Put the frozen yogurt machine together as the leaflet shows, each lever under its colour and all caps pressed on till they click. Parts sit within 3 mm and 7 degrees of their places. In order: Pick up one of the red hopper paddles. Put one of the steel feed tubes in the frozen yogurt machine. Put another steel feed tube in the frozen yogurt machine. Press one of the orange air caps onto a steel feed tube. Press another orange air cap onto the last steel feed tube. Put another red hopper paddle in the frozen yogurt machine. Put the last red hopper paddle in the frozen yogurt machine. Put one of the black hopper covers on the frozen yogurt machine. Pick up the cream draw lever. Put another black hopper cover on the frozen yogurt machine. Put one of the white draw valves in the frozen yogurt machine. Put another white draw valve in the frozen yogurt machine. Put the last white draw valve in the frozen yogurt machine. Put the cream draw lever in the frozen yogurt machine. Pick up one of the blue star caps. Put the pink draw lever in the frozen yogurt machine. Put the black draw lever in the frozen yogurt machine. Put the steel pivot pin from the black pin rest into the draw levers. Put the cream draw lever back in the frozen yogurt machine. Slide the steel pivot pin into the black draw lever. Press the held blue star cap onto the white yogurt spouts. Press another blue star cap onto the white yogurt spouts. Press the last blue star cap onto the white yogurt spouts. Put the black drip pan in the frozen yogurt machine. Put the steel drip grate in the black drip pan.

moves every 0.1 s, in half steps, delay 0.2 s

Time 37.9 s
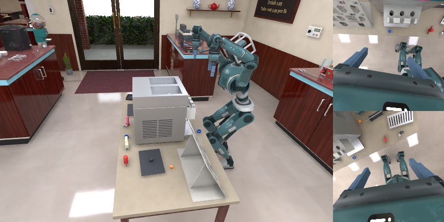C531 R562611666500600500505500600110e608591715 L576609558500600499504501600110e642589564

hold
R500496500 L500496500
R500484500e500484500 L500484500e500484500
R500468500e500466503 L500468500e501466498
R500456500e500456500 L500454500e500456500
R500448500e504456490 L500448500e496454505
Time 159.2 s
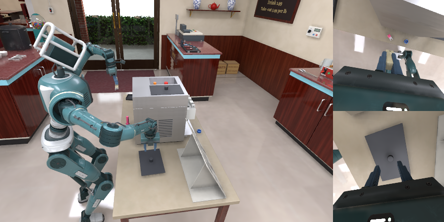C531 R480711476498599514598500518048e446628409 L410636580518598504518500402014e346595629

R500504500 L472408579
L475420568e473492498
L480434557e480490496
L486452541
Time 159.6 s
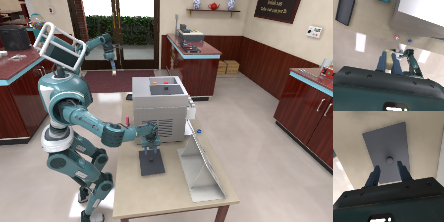C531 R481714476497599514598500520048e446628409 L404616597517598503518500402014e337595630

L492470525
L497486513
hold
hold
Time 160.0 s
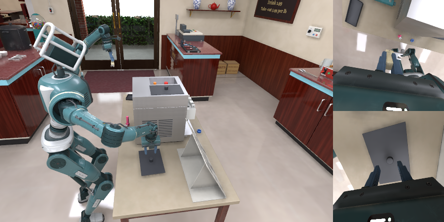C531 R481714476497599514598500520048e446629409 L401607604517599503518500402014e336594630

hold
hold
R503514503
R506530502
R506546502
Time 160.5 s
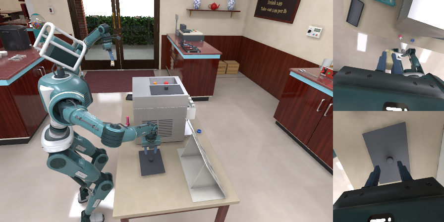C531 R481715476497599514598500520048e447629410 L401606604517598503518500402014e336594630

R504554501e511518520
R502550501e511514520
R500542500
R500532500
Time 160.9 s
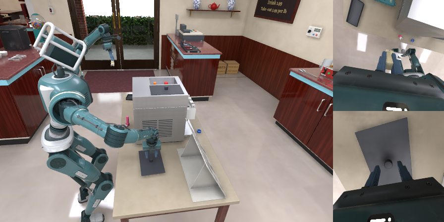C531 R482726477497599514598500520048e449633414 L401606604517599504518500402014e336594630

R498526499 L500498500
R500514500
hold
hold
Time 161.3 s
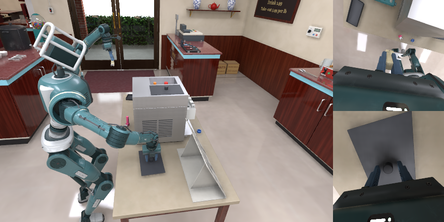C531 R481731477497599514598500520048e449635416 L401606604517599503518500402014e336594630

R500500500500500500460
R500500500500500500460
R500500500500500500460
R500500500500500500462
hold
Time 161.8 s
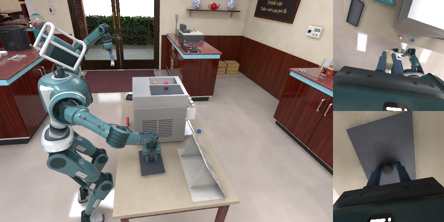C531 R482731477497599514598500520038e449635416 L401606604517599503518500402014e336594630

hold
hold
hold
R500484500
R503466500500502500500
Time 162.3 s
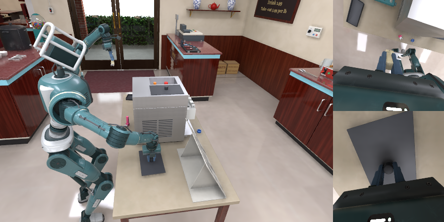C531 R482731477497599514598500520025e449635416 L401606604517599503518500402014e336594630

R518450500497508500500
R534436500497518500500
R543414505497530500500
R543396511497538500500e504456501
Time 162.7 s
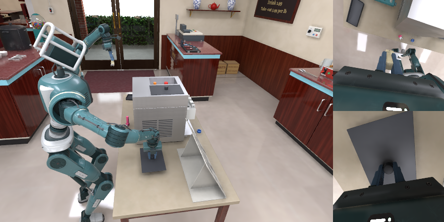C531 R484723476498599513599500516025e449633414 L401606604517599503518500402014e336594630

R538386517496546502500e505454507
R533382520496552502500e507454514
R529382522497558500500e507452517
R526384522497560500500
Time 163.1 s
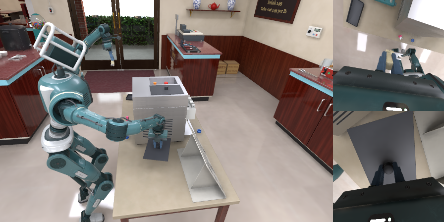C531 R494697480501599510598501479025e450622415 L401606604517599503518500402014e336594629

R522388524497560500500
R520392525497560497500
R520390528497560497500
R518392528498560499500e506448539
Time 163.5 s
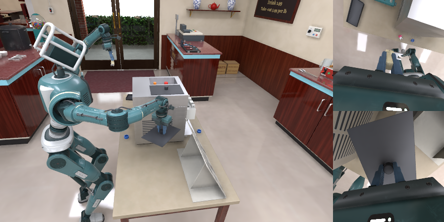C531 R499672485505600506578500438025e451613420 L401606604517599504518500402014e336594629

R517392533500560497500e503442545
R517390536501560496500
R517388541501558496500
R519388545501556496500
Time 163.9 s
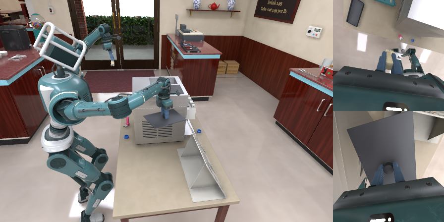C531 R502652491508600503547498412025e452604427 L401606604517599504518500402014e336594630

R518394553501552496500
R516404558501546493500e491452593
R513426561501536493500e488462593
R513450559501526496500e490480591
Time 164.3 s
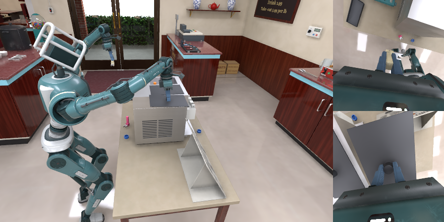C531 R506625503512599499504499400025e452591449 L401606604517599504518500402014e336594630

R510474546501516498500e493494573
R507492532501510498500e495500546
R504498517
hold
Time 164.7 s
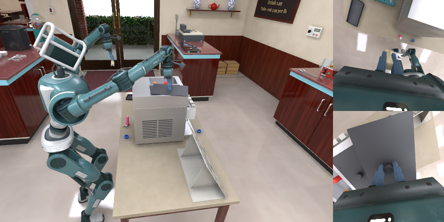C531 R508619514514599498489499401025e450588464 L401606605517599503518500402014e336594630

hold
hold
B500501502
B500504509
B500508519
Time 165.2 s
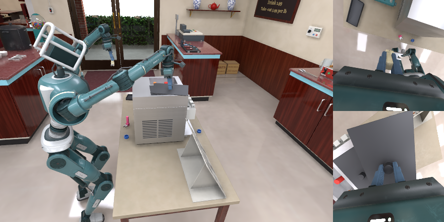C531 R508619515514599498489500401025e450588465 L401606604517599503518500402014e336594630

B500512530
B500516540
B500520549
B499523557
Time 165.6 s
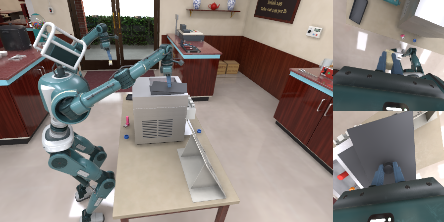C531 R506619526514599499494500400025e450588473 L395606610517599505524500403014e327594632

B499525563
B499527569
B499529573
B498531577
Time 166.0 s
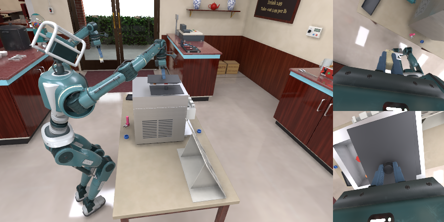C531 R493619566514599502514500401025e448588508 L367606627516599508542500409014e293594635

B498532578
B498532579
B499531577
B499530576
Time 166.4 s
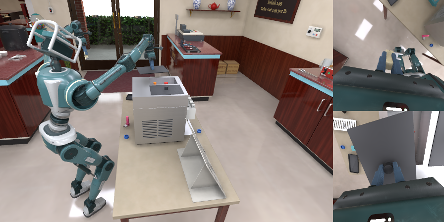C531 R467619610513599505537499407025e436588544 L330606640513598511562500422014e256594630

B499529572
B498527567
B499524560
B499521554
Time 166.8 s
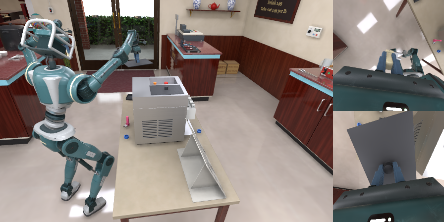C531 R437619643512599507555499416025e423588567 L297606644511599513577500436014e231594621

B500518546
B500515536
B500511527
B500507517
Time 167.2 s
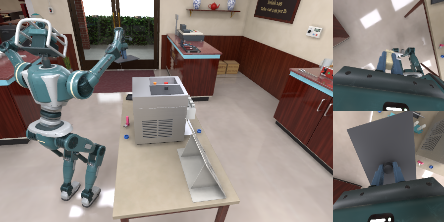C531 R405619665511599509569499427025e404588590 L267606641508598515587500451014e204594606

hold
B503502500
B507504497
B512508495
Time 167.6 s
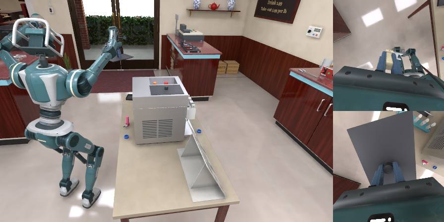C531 R397618670510599510572499430025e400588594 L260606640508598515589500454014e201594604

B518512493
B523515491
B528518489
B532521487
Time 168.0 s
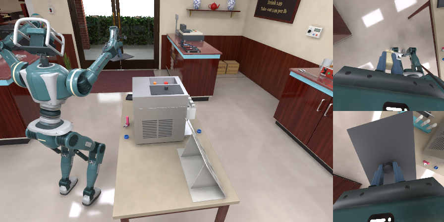C531 R397618674510599510571500429025e400588598 L260606646508598516588500453014e200594611

B536524486
B540526484
B544528483
B547530482
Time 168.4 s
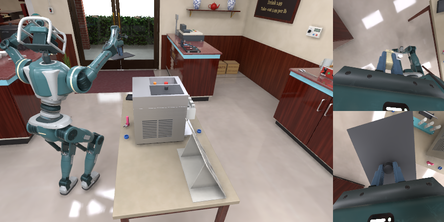C531 R397618688511599510568500426025e396588614 L259606666508598515586500449014e197594637

R500500500 B550533480
B552534479
B554535478
B556536478
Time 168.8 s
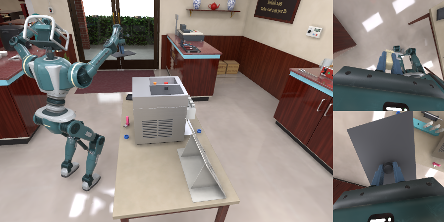C531 R398619707511599509563500422025e392588633 L259606693509599515583500444014e195594668

B558537478
B559537477
B558537477
B557537477
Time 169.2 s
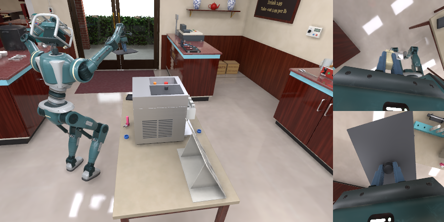C531 R401619729512599508558500418025e390588656 L261606725510599514579500439014e196594704

B557537477
B557536478
B555535479
B553534479
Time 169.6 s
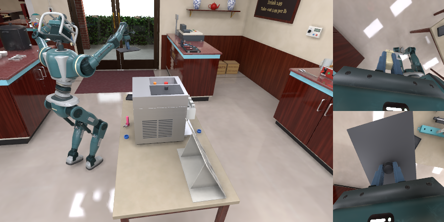C531 R405619751513599507552500414025e389588678 L265606756511599513575500433014e199594740

B550532480
B547531481
B544528483
B541526484
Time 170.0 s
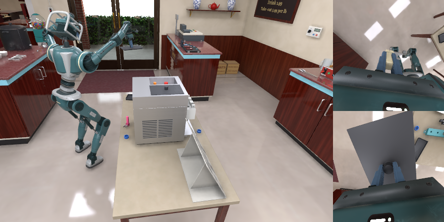C531 R410619768513599506547500412025e389588694 L270606782512599512571500429014e202594765

B536524486
B532521487
B527518489
B523515491
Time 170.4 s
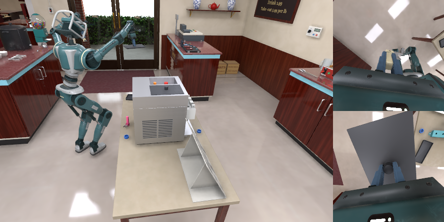C531 R415619785513599506542500409025e391588713 L277607806512599512567500426014e208594795

B518512493
B513508495
B507505497
hold
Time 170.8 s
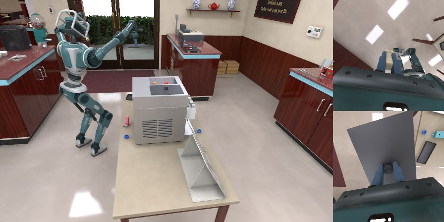C531 R418619793513599505540500408025e392588721 L280607817513599511565500424014e211594807

B502501498
B505502496
B510504493
B514505491
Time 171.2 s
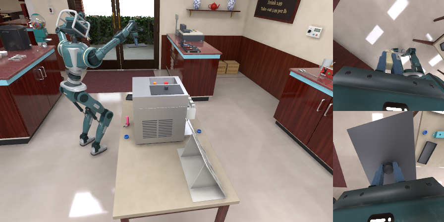C531 R418618793514599505539500408025e392588722 L281606819513598511564500423014e212594809

B517506489
B519507486
B523508483
B527510481
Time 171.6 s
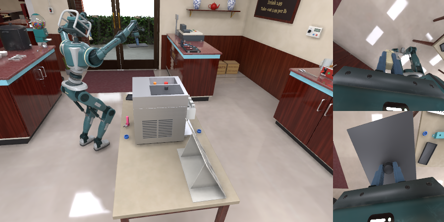C531 R423619796514599505536500407025e395588725 L287606826513599511562500422014e218594819

B530511479
B533512477
B536513474
B539514472
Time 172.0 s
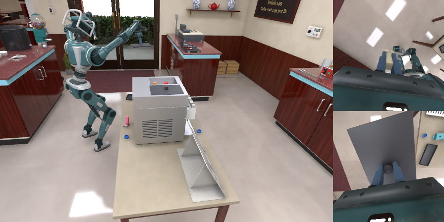C531 R433619800514599504531500405025e400588731 L298606838514599510557500418014e230594836

B542515470
B545515468
B548516466
B551517464
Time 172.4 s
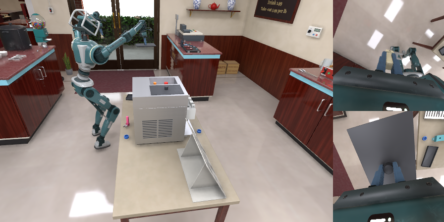C531 R446619804514599503522500402025e409588739 L316606854515599509550500413014e248594859

B553518462
B555519460
B558520459
B560521457
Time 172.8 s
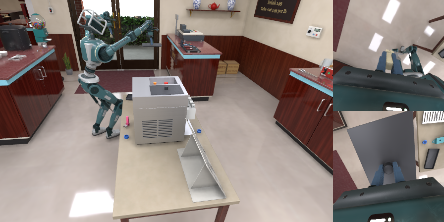C531 R465619808514599501511500401025e420588748 L341606872516599507540500408014e275594885

B562521456
B563521455
B565521454
B567522453
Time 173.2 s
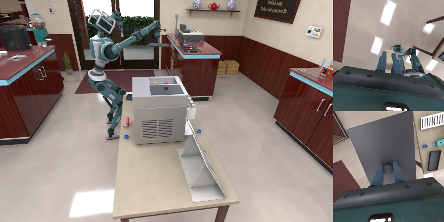C531 R487619810514599499498500400025e435588756 L372606890516599505527500404014e309594912

B568523452
B569523451
B570523451
B570523450
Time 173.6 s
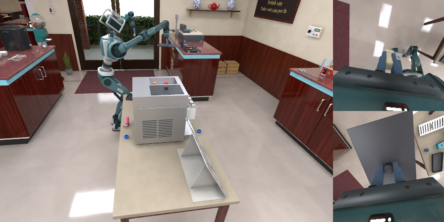C531 R511619809514599497483500401025e452588763 L409606905517599502513500401014e351594936

B570523450
B571524449
B571524450
B572524449
